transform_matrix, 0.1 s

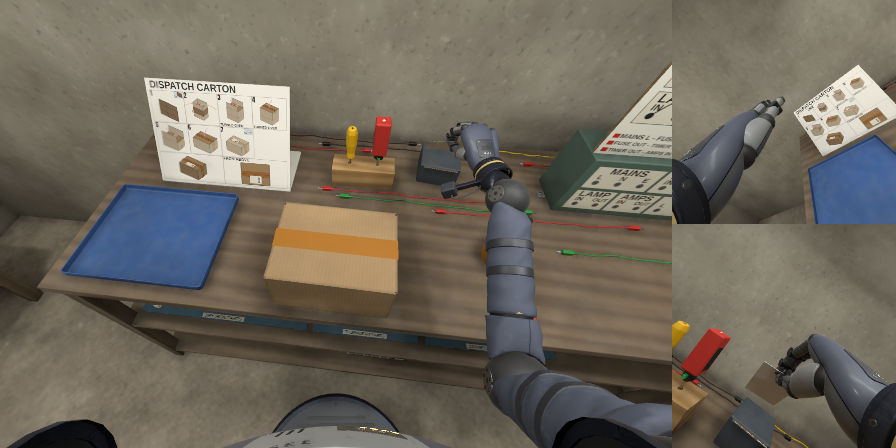R 699 -280 243, 77 9 -63, 63 5 77, 0, tips 15 44 123, 22 54 124, 7 52 124, -10 43 56, -22 42 51. L 452 515 395, 50 1 -87, -87 6 -49, 29, tips 56 -104 74, 27 -143 97, 5 -153 103, -18 -144 97, -40 -123 85. Base. Head 0 54. Camera 124 1 702, 59 0 -81, 0 -100 0
right matrix: -0.105 0.631 0.768 0.699 0.994 0.051 0.094 -0.280 0.020 0.774 -0.633 0.243; gripper: 0.000; thumb: 0.015 0.044 0.123; index: 0.022 0.054 0.124; middle: 0.007 0.052 0.124; ring: -0.010 0.043 0.056; little: -0.022 0.042 0.051
left matrix: -0.046 -0.867 0.496 0.452 -0.998 0.057 0.007 0.515 -0.035 -0.495 -0.868 0.395; gripper: 0.029; thumb: 0.056 -0.104 0.074; index: 0.027 -0.143 0.097; middle: 0.005 -0.153 0.103; ring: -0.018 -0.144 0.097; little: -0.040 -0.123 0.085
base: 0.000 0.000 0.000
head: -0.004 0.940

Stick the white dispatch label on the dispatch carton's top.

right matrix: -0.303 0.578 0.757 0.664 0.952 0.146 0.270 -0.245 0.046 0.803 -0.594 0.245; thumb: 0.020 0.078 0.103; index: 0.019 0.035 0.114; middle: 0.005 0.035 0.113; little: -0.021 0.042 0.051
left matrix: -0.247 -0.855 0.456 0.446 -0.968 0.244 -0.067 0.475 -0.054 -0.458 -0.887 0.365; middle: 0.005 -0.153 0.102; ring: -0.018 -0.144 0.098; little: -0.040 -0.122 0.085
head: -0.006 0.940
